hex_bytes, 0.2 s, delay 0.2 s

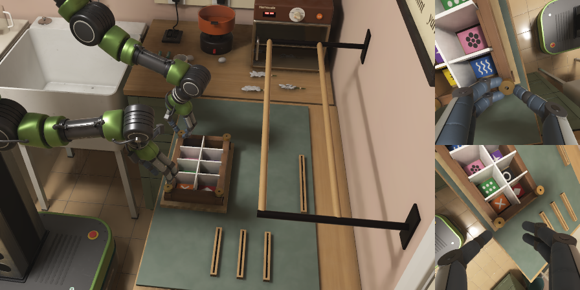R -149 945 864, 40 92 1, 75 -32 -58, 49, tips 0 -34 146, 12 32 146, -12 33 146. L -113 1009 1117, 3 100 -2, -88 4 47, 14, tips 0 17 143, 12 -17 146, -12 -11 144. Base. Camera 1091, 0 69 72, 100 -1 0

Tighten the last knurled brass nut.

8008008008008008009BC800800800800800800800800800800800800800800800FF9800800800800800800800800800800800800
